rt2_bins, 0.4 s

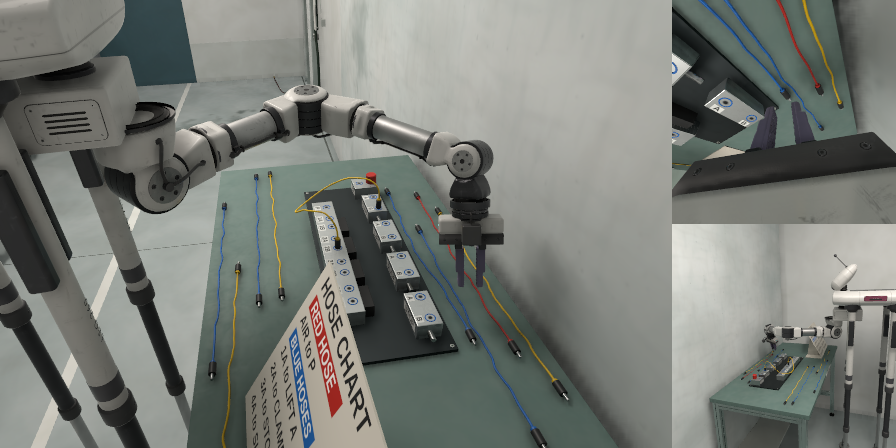R 780 -159 102, -4 -36 -93, 91 -40 12, 22. Base. Camera 401 -722 648, 18 82 -55, 97 -23 -2

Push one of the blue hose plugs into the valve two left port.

0 120 101 108 92 165 181 204 128 128 128
